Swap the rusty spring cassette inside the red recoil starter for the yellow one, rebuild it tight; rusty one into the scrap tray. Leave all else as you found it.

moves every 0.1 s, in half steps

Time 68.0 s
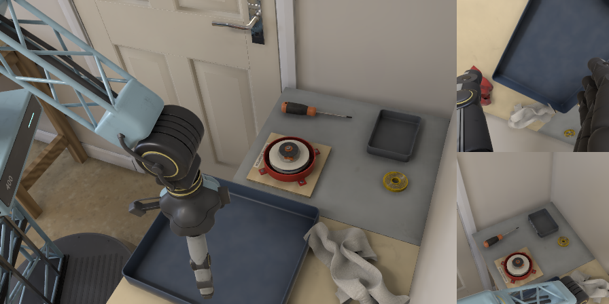C547 R465679363500600501495499600152t500408676i530590678m500590678r470590678e379536388

hold
Ri500503499r500503499
Ri500513494r500513494
Ri500520490r500520490
Ri500528483r500528483
Ri500522485r500522485
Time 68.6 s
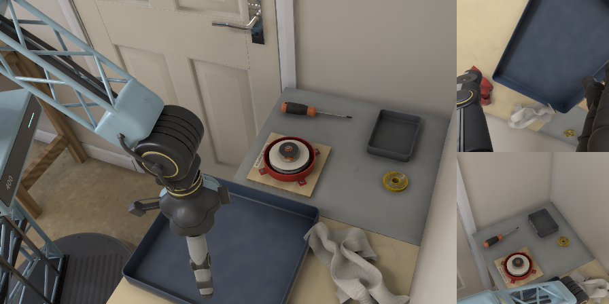C547 R465679363500600501495499600152t500407676i530615665m500590678r470615665e379536388

Ri500512491r500512491
Ri500506495r500506495
Ri500503497r500503497
hold
Ri500503498r500503498 B503500504
Ri500504496r500504496 B511500516
Ri500503497r500503497 B522501532
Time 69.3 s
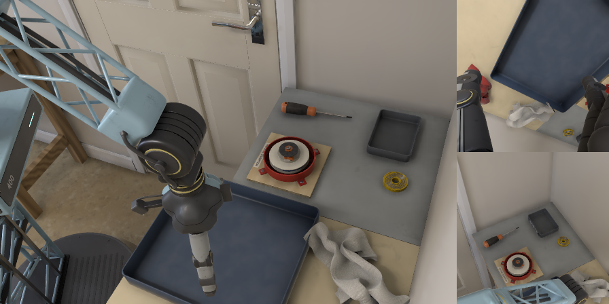C547 R467678366500600501493499600152t500407676i530623658m500590678r470623658e381536389

R505502505i500501499r500501499 B532501547
B539502556
B544502563
R500500502 B546503566
R500500502 B545503565
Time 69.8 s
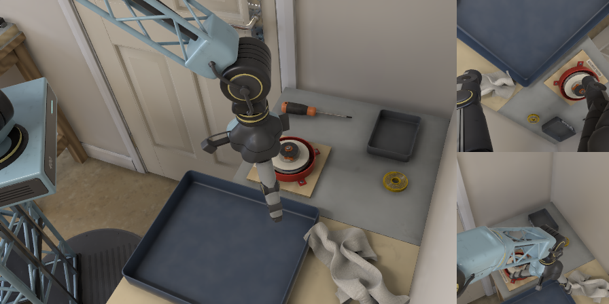C547 R496679404500600501472499596152t500407676i530625657m500590678r470625657e407536409

B540502558
B533502547
B524501535
R498498498 B514501519
hold
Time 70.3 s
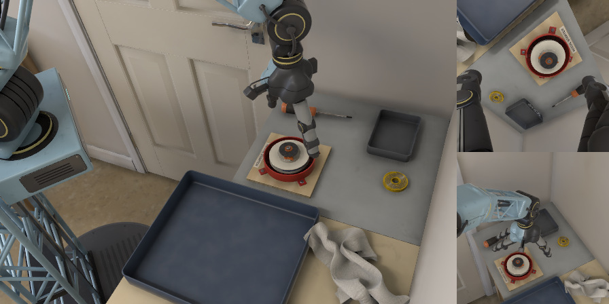C547 R512679437500600500458500591152t500407676i530625657m500590678r470625657e423536427

R499498494
hold
hold
R499502504500510500500t500502500m500499500
R499502508500520500500t500505500m500495500
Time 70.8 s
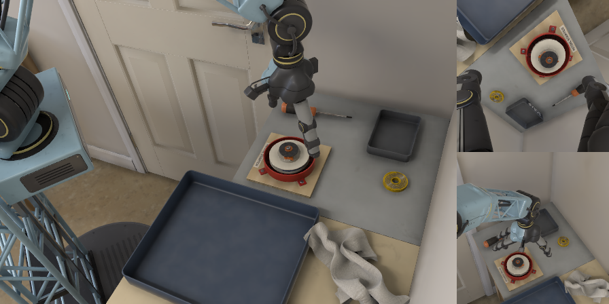C547 R512679436500600501460499592152t500408676i530625657m500590678r470625657e423536427

R501504518500536500500t500508500m500492500
R501508527500552500500t500510500m500490500
R500510531500566500500t500511499m500490499
R499510536500574500500t500509499m500490499
R499510538500580500500t500507500m500490500
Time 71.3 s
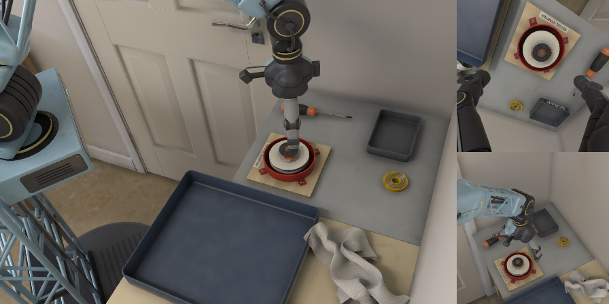C547 R512681443500600501510499599129t500422676i530625657m500575678r470625657e424536435

R499512538500580500500t500506500m500490500
R499512536498580500500t500506500m500489500
R501512537498580498500t500507500m500488500
R501510539500580498500t500508500m500488500
R499510536500578500500t500508499m500488500
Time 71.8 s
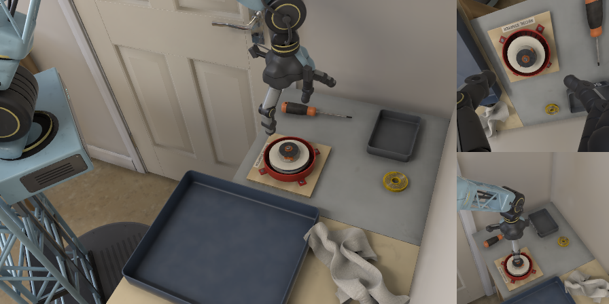C547 R512684453500600500575500566104t500431676i530625657m500558678r470625657e426538447

R500510535500578500500t500508500m500489500
R499512536500580500500t500509500m500489500
R499512538500580498500t500509500m500489500
R501512539500580498500t500510500m500488500
R501510537500580500500t500510500m500488500
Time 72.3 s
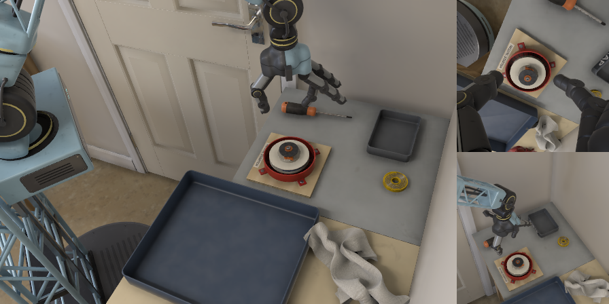C547 R512687463500600500600500497075t500443676i530625657m500541678r470625657e426540460

R502510535500578500500t500509500m500495500
R500510533500570500500t500510500m500495500
R499508528500558498500t500511500
R500506520500542498500t500512500
R500506512500528500500t500503500
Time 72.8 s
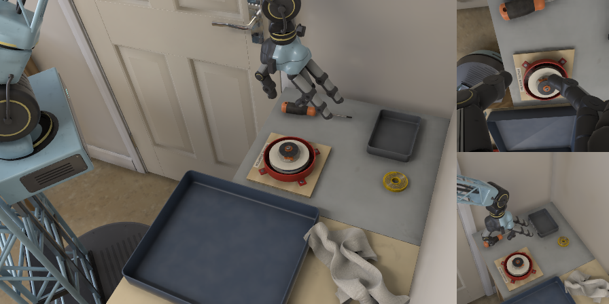C547 R512689471500600500581500442053t500457676i530625657m500533678r470625657e426543471

R501502504500514500500t500505499i500497502m500490498r500498502
R499500504t500502500i500501500m500499500r500501500
Rt500505500i500501499m500502500
Rt500502500i500502499m500501500r500500499
Rt500504500m500503501
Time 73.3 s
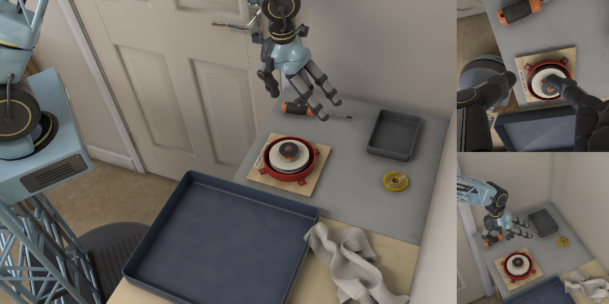C547 R512690472500600500577500437046t500462676i530625657m500531678r470624658e426543472

R501498504500506500500r500502498
R502496511500516500500t500502500
R502494521500532500500m500501500
R504494531500550500500
R506498546500566500500
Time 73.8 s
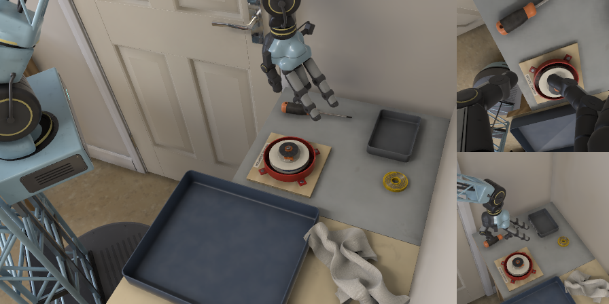C547 R513689476500600500561500421045t500464676i530625657m500533678r470623658e425544477

R508502554500578500500
R507512558500584500500
R507522558500586498500r500502498
R507538550500574498500e501544571
R505550540500560500500e509548563
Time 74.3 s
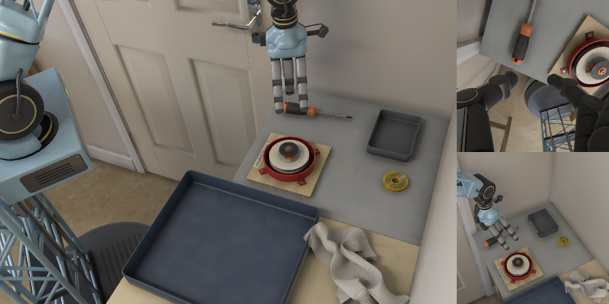C547 R514693491500600500492500400045t500464676i530625657m500533678r470623658e423553494

R503560527500540500500e516544544
R503562515500522500500e521536526
R501556506500510498500
R500546502
R498532500
